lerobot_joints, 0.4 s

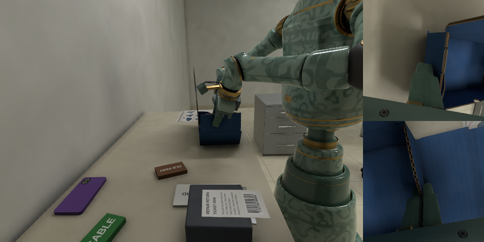R joints 53 32 -73 110 75 -109 107, 439 -119 37, 26 -1 -97, -2 -100 0, 2. L joints 59 55 -68 114 90 -72 70, 464 174 112, 25 -41 -88, -14 -91 39, 0. Torso joints 357. Base. Camera 549 874 349, 5 -95 -30, -100 -2 -7
{"right_j1.pos": 53.3, "right_j2.pos": 31.9, "right_j3.pos": -73.1, "right_j4.pos": 109.9, "right_j5.pos": 74.7, "right_j6.pos": -109.1, "right_j7.pos": 106.7, "right_grip.pos": 2, "left_j1.pos": 58.9, "left_j2.pos": 54.8, "left_j3.pos": -67.6, "left_j4.pos": 114.3, "left_j5.pos": 89.7, "left_j6.pos": -72.2, "left_j7.pos": 69.8, "left_grip.pos": 0, "t1.pos": 357.3, "forward.pos": 0.0, "left.pos": 0.0, "turn_left.pos": 0.0}

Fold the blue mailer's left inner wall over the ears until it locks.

{"right_j1.pos": 53.3, "right_j2.pos": 31.8, "right_j3.pos": -73.1, "right_j4.pos": 109.8, "right_j5.pos": 74.7, "right_j6.pos": -109.1, "right_j7.pos": 106.6, "right_grip.pos": 0, "left_j1.pos": 63.2, "left_j2.pos": 41.9, "left_j3.pos": -74.9, "left_j4.pos": 115.4, "left_j5.pos": 78.3, "left_j6.pos": -87.4, "left_j7.pos": 92.9, "left_grip.pos": 21, "t1.pos": 357.2, "forward.pos": 0.2, "left.pos": 0.1, "turn_left.pos": 0.0}
